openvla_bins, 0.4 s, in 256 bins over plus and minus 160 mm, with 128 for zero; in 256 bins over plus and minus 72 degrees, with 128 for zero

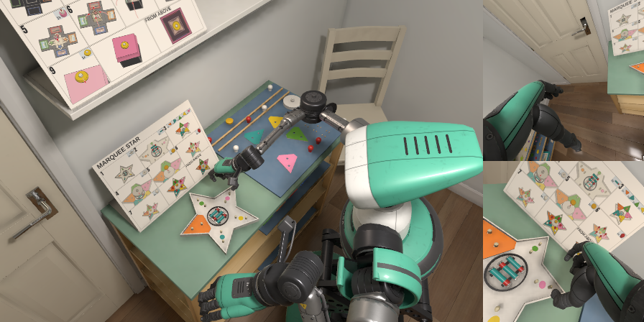R -66 86 1313, -1 65 76, -88 -37 30, 43, tips 15 7 119, 15 87 120, 6 44 74, -10 39 65, -21 39 59. L -11 280 712, 1 62 78, 100 5 -5, 96, tips 15 12 123, 21 -106 124, 4 -106 125, -13 -107 122, -28 -104 102. Base. Camera 1158, 0 -62 -78

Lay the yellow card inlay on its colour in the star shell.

166 75 169 129 130 130 115 128 128 128 128 128 128 128 128 128 128 129 129 128 128 128 128 128 128 128 128 128 255 128 128 128 128 128 128 128 128 128 128 128 128 128 128 128 128 128 128
